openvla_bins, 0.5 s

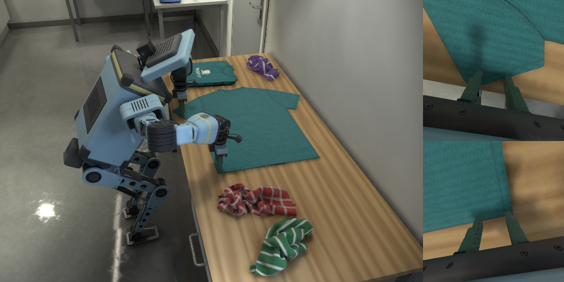R 33 93 1568, 0 77 64, 22 62 -75, 41. L -159 -178 1889, 0 76 64, 21 63 -75, 40. Base. Camera 1893, 0 -77 -64

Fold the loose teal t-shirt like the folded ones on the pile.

129 136 133 128 128 128 94 129 133 136 128 128 128 92 128 128 128
